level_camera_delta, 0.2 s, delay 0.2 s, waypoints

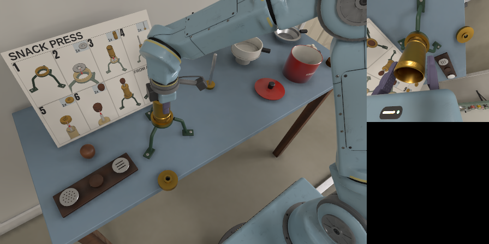R -24 509 412, 0 100 1, 37 1 -93, 61. Camera 678, 4 81 59, 100 -5 0

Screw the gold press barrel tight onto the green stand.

R517500518501404499500
